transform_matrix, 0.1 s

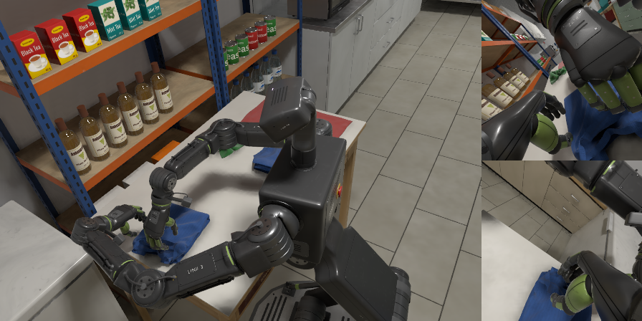R 420 169 914, -5 -24 -97, 20 95 -24, 37, tips 15 21 124, 21 73 126, 4 73 125, -12 73 121, -28 75 109. L 554 159 914, -1 -32 -95, 6 95 -32, 37, tips 15 -21 124, 21 -73 125, 4 -73 125, -12 -74 121, -27 -75 110. Base. Camera -188 745 1872, 36 -68 -64, -91 -40 -10
right matrix: -0.978 0.203 -0.051 0.420 0.210 0.948 -0.238 0.169 0.000 -0.243 -0.970 0.914; gripper: 0.037; thumb: 0.015 0.021 0.124; index: 0.021 0.073 0.126; middle: 0.004 0.073 0.125; ring: -0.012 0.073 0.121; little: -0.028 0.075 0.109
left matrix: -0.998 0.058 -0.008 0.554 0.058 0.946 -0.318 0.159 -0.011 -0.318 -0.948 0.914; gripper: 0.037; thumb: 0.015 -0.021 0.124; index: 0.021 -0.073 0.125; middle: 0.004 -0.073 0.125; ring: -0.012 -0.074 0.121; little: -0.027 -0.075 0.110
base: 0.000 0.000 0.000

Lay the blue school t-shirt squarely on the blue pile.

right matrix: -0.974 0.221 -0.051 0.420 0.226 0.957 -0.183 0.157 0.008 -0.189 -0.982 0.924; thumb: 0.015 0.020 0.124; middle: 0.004 0.074 0.125
left matrix: -0.999 0.052 -0.002 0.554 0.051 0.964 -0.261 0.146 -0.011 -0.261 -0.965 0.924; index: 0.021 -0.074 0.125
